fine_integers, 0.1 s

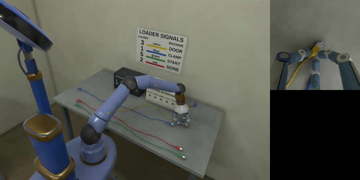R 546 -366 27, -2 -29 -96, -100 -8 4, 19, tips 0 -20 146, 11 9 143, -14 11 144. Base. Camera -400 -539 874, 72 43 -55, 53 -85 3
54615,-36550,2714,21364,-19670,2719,1862,0,-1994,14593,1139,874,14329,-1404,1066,14403,0,0,0

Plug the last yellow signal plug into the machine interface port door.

54956,-36395,3744,20194,-19503,3335,3149,0,-2479,14597,2013,1234,14584,-2016,1272,14607,6,-5,0
